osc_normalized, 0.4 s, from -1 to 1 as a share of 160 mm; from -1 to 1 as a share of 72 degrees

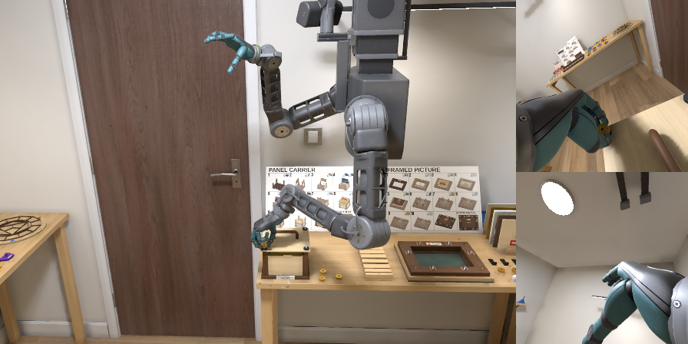R 503 91 834, 53 77 -34, 48 6 88, 96, tips 15 -12 123, 21 106 124, 4 106 125, -13 107 122. L 376 103 145, 1 0 -100, -97 -24 -1, 16, tips 16 -32 124, 24 -63 125, 6 -63 124, -10 -40 63. Base. Camera 210 1599 992, 11 -93 -35, -99 -11 -3

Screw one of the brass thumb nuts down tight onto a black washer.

[0.000, 0.000, 0.000, 0.000, 0.000, 0.000, -1.00, 0.000, 0.000, 0.000, 0.000, 0.000, 0.000, 0.000, 0.000, 0.000, 0.000, 0.000, 0.000, -0.005, -0.002, -0.001, 0.007, -0.001, -0.644, 1.00, 0.002, -0.024, -0.012, -0.001, 0.014, -0.002, -0.003, 0.015, -0.003, 0.000, -0.003, -0.017, 0.000, 0.000, 0.000]
